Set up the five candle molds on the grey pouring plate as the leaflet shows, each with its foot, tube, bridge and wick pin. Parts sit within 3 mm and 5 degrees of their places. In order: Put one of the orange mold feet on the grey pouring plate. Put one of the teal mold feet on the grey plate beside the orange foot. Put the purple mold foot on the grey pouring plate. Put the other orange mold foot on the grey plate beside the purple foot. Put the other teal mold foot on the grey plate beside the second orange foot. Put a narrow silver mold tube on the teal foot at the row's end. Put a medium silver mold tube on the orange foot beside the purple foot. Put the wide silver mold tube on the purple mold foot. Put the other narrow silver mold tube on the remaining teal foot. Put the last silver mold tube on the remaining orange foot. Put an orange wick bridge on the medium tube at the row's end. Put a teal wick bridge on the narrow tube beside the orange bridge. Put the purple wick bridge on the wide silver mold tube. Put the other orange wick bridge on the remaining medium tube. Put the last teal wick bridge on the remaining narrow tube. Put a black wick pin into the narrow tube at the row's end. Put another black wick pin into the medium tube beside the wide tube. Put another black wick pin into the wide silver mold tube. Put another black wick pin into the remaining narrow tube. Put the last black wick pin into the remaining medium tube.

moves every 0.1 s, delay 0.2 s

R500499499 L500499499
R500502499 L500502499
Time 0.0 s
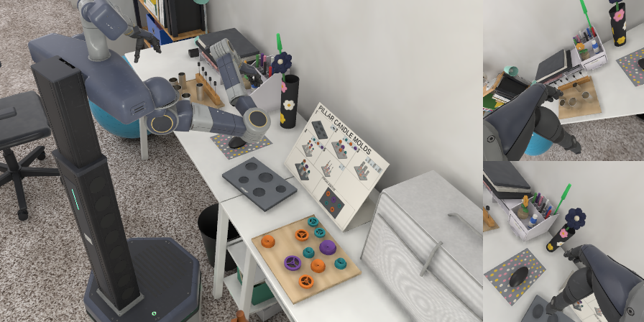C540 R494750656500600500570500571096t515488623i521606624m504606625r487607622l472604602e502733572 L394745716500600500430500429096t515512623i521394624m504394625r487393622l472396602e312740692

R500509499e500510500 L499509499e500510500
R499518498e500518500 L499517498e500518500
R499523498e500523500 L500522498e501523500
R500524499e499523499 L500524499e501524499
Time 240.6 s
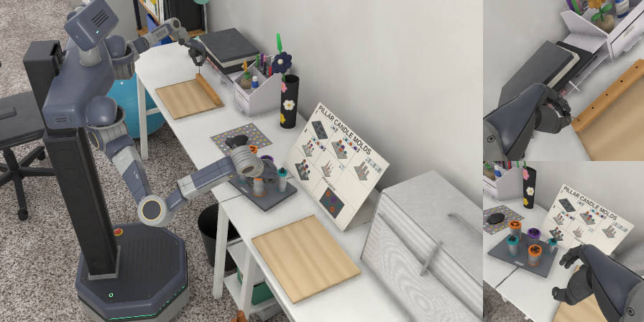C540 R506781558485597521581500559048t515515624i524578625m507579625r490540566l478540559e428763506 L439801800500600500403500476004t515463625i524444626m507444626r490460563l479461557e367753735

L499480500t500490497i499505498m500506497r500500497e497488503
L499474499t500492497i499504498m500505497r500500497l500500498
L499472497l500500498
L503473489500503500500r499499498
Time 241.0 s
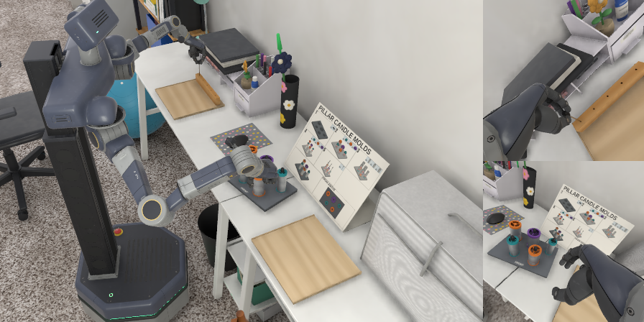C540 R506781558485597521581500559048t515515624i524578625m507579625r490540566l478540559e428763506 L439797800500600500403500476004t516462625i524444626m506444626r490460560l479460554e366750735

L507476478500506500500l500499499
L512483465500508500500
L516490454500508500500e487503497
L517494450499508500500r500499499l500499499e489504497
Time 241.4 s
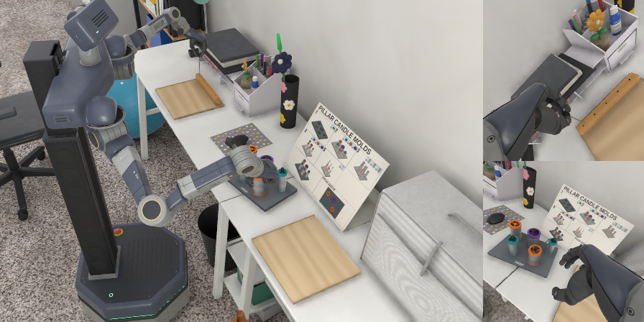C540 R506781558485597521581500559048t515515624i524578625m507579625r490540566l478540559e428763506 L441786795500600500402500480004t515463624i524444625m506444625r490459558l479460552e364746736

L517494450499508500500t500490497e494503498
L518494450500508500500t500489497i499505499r500499499
L518495450500508500500t500488496i498505498m500506497r500499499
L517495451499508500500t500490497m500505498e503502500
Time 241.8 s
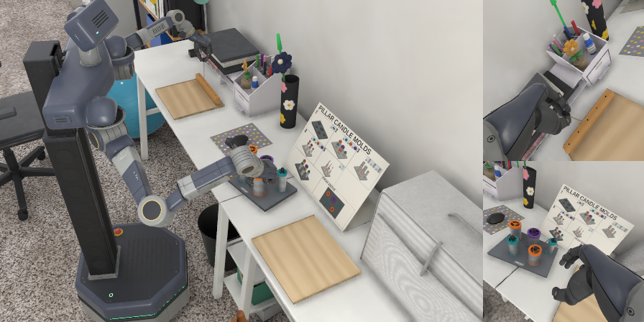C540 R506781558485597521581500559048t515515624i524578625m507579625r490540566l478540559e428763506 L449782771500600500400500494004t515463624i524444625m506444625r490458557l478459552e359749734

L516494454499508500500t500492497i499504498r500499499e504500501
L509496472e504500501
L502499490
Li499504499
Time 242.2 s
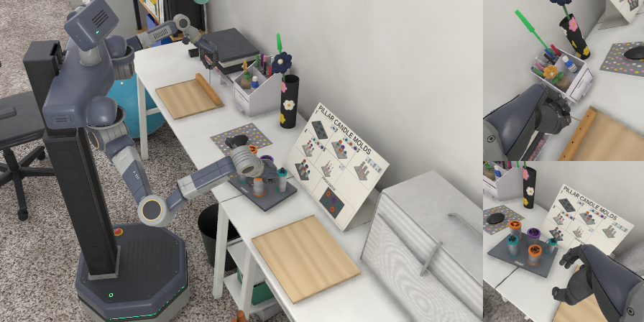C540 R506781558485597521581500559048t515515624i524578625m507579625r490540566l478540559e428763506 L457780751500600500400500506004t515463624i524444625m506444626r490457556l478459551e360749734

L499499501
L500499497500501500500
L507497479500504500500
L514495459500507500500e511498503
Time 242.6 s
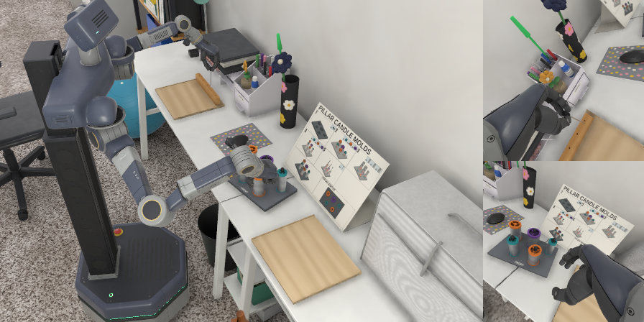C540 R506781558485597521581500559048t515515624i524578625m507579625r490540566l478540559e428763506 L457780750500600500400500505004t515463624i524444625m506444626r490457556l478459551e360749734

L518494451500508500500e513496504
L518493450500508499500e517496504
L517494450500508500500e519496504
L517494451500508500500
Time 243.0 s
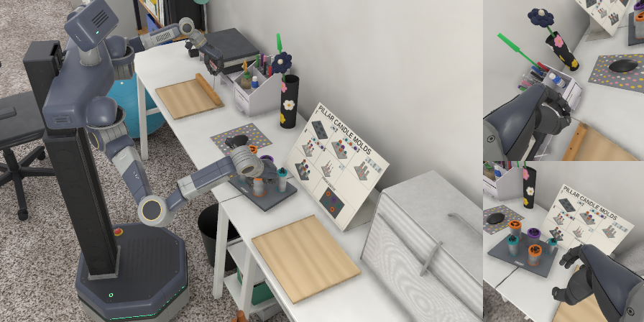C540 R506781558485597521581500559048t515515624i524578625m507579626r490540566l478540559e428763506 L463779736499600500401499514004t515463624i524444625m506444626r490457556l478459551e363749735

L517494451499508500500
L517494451499508500500t499492498e529495502
L517494451500508499500e532492501
L517494451500508499500e535493499
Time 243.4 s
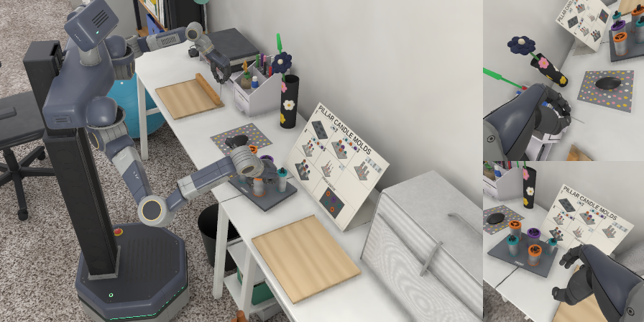C540 R506781558485597521581500559048t515515624i524578625m507579625r490540566l478540559e428763506 L472776711499600500404499528004t515463624i524444625m506444626r490457556l478459551e377746737

L517494451500508500500e538493497
L517494451500508500500e541491494
L517495451499507500500e541493491
L517494451499507499500e541493488
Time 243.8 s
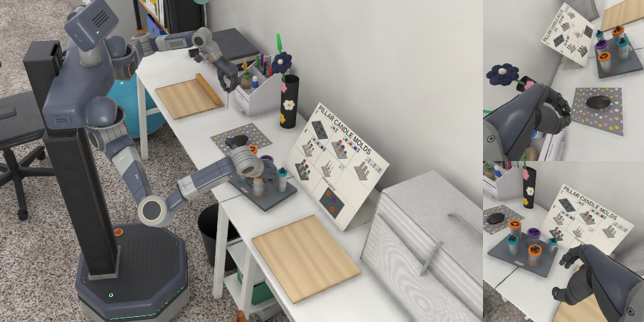C540 R506781558485597521581500559048t515515624i524578625m507579625r490540566l478540559e428763506 L479774692499600500408499538004t515463624i524444625m506444626r490457556l478459551e389743737

L517494451500508499500e542492485
L517494451500508500500e542492482
L517494451500508500500e541493479
L517494451500508499500e539493476
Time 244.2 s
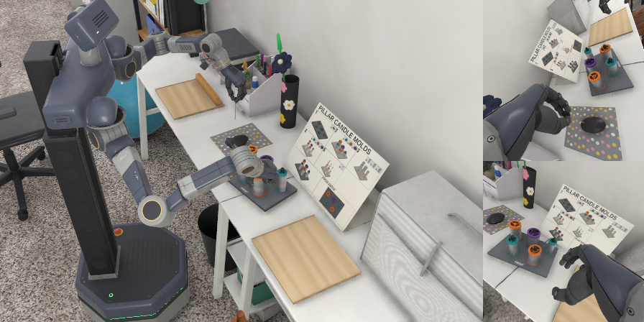C540 R506781558485597521581500559048t515515624i524578625m507579625r490540566l478540559e428763506 L488772667499600500414499550004t515463624i524444625m506444626r490457556l478459551e412739729

L517494451499508499500e538494472
L517495452499508500500e536493470
L515497455500508500500
L514499460500507499500
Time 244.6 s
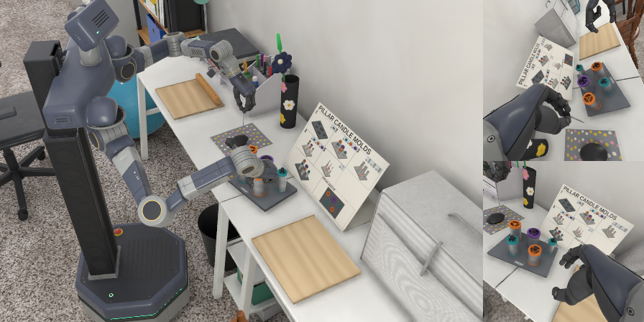C540 R506781558485597521581500559048t515515624i524578625m507579625r490540566l478540559e428763506 L496769645499600500421499561004t515463624i524444625m506444626r490457556l478459551e429735717

L509506474499506499500
L503513489499504499500
L499509498
hold
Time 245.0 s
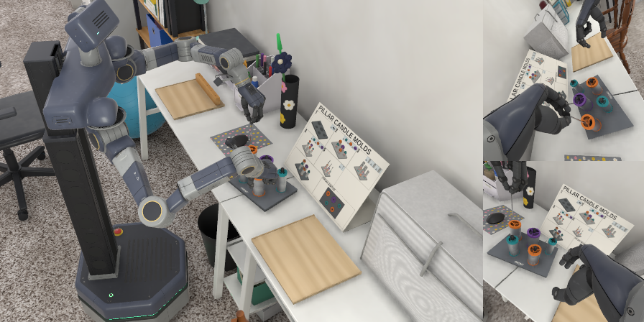C540 R506781557485597521581500559048t515515624i524578625m507579626r490540566l478540559e428763506 L502771630499600500427499569004t515463624i524444625m506444626r490457556l478459551e436737709

L499499501500500500500
hold
hold
hold
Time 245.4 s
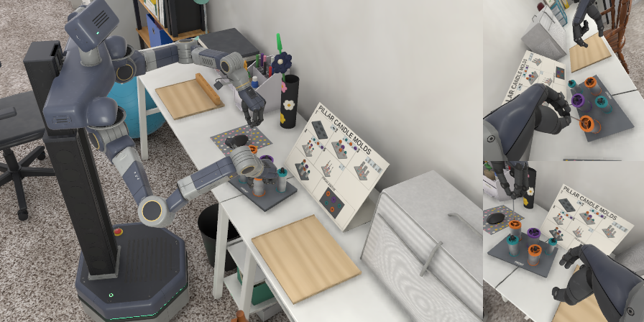C540 R506781558485597521581500559048t515515624i524578625m507579626r490540566l478540559e428763506 L502772630499600500428500569004t515463624i524444625m506444626r490457556l478459551e436737708

hold
L498500502
L498500503
hold
hold
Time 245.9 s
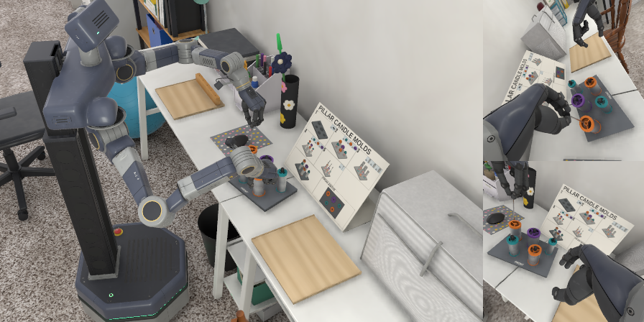C540 R506781557485597521581500559048t515515624i524578625m507579626r490540566l478540559e428763506 L502773630499600500428500569004t515463624i524444625m506444626r490457556l478459551e436737709

hold
Lt500491497i499505498l501501501
hold
hold
Li499504499l501501501
